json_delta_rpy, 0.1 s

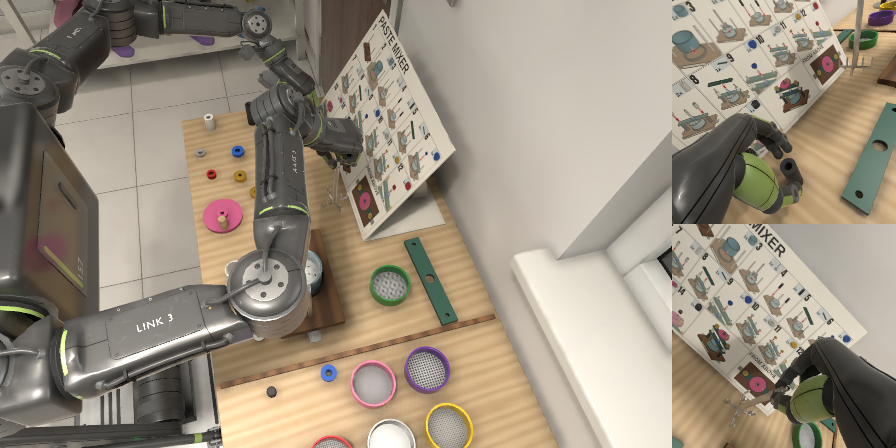R 534 130 197, 4 0 -100, 98 18 4, 0, tips 16 38 124, 17 55 126, 6 45 63, -10 43 56, -22 42 51. L 500 388 64, -16 -33 -93, -87 49 -2, 37, tips 15 -21 124, 24 -73 125, 6 -73 125, -10 -40 66, -21 -40 59. Base. Camera 366 -435 916, 15 51 -85, 97 -26 2

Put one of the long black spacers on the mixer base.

{"right": {"position": {"x": 3.1, "y": -16.1, "z": 12.9}, "rotation": {"roll": -0.1, "pitch": 0.0, "yaw": 3.7}}, "left": {"position": {"x": 0.2, "y": -0.3, "z": -1.8}, "grip": 0.32, "thumb": {"thumb_x": 0.2, "thumb_y": -5.2, "thumb_z": 0.0}, "index": {"index_x": 0.0, "index_y": 4.1, "index_z": 0.0}, "middle": {"middle_x": 0.0, "middle_y": 5.1, "middle_z": -0.7}}}
